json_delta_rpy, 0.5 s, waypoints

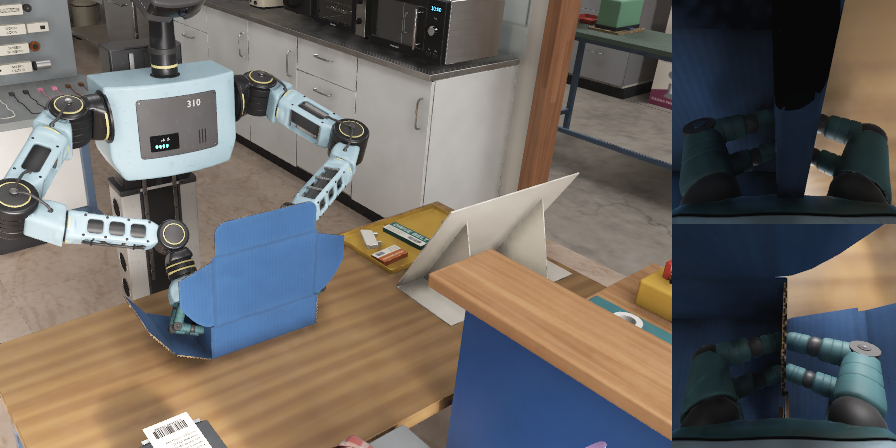R 506 -133 27, 62 2 -78, 1 -100 -1, 0, tips 19 -6 107, 19 7 107, -19 6 107, -19 -6 107. L 467 110 0, 1 0 -100, 1 100 0, 6, tips 19 12 108, 19 -9 107, -19 -10 107, -19 12 107. Base. Camera 1599 -583 890, -73 51 -45, 56 83 3

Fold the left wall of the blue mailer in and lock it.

{"right": {"position": {"x": 2.0, "y": 0.2, "z": -2.1}, "rotation": {"roll": -0.1, "pitch": -0.5, "yaw": 0.0}, "thumb": {"thumb_x": 0.0, "thumb_y": 7.7, "thumb_z": -6.1}, "index": {"index_x": 0.0, "index_y": -13.2, "index_z": -11.1}, "middle": {"middle_x": 0.0, "middle_y": -13.6, "middle_z": -12.0}, "ring": {"ring_x": 0.0, "ring_y": 13.2, "ring_z": -12.0}}, "left": {"position": {"x": -1.4, "y": 0.6, "z": -14.9}, "rotation": {"roll": -0.1, "pitch": 0.4, "yaw": -0.1}, "grip": 0.00, "thumb": {"thumb_x": 0.0, "thumb_y": -6.5, "thumb_z": -4.1}, "index": {"index_x": 0.0, "index_y": 8.5, "index_z": -6.5}, "middle": {"middle_x": 0.0, "middle_y": 8.5, "middle_z": -5.5}, "ring": {"ring_x": 0.0, "ring_y": -9.5, "ring_z": -6.6}}, "base": {"forward": 0.2, "left": 0.3, "turn_left": 0.0}}
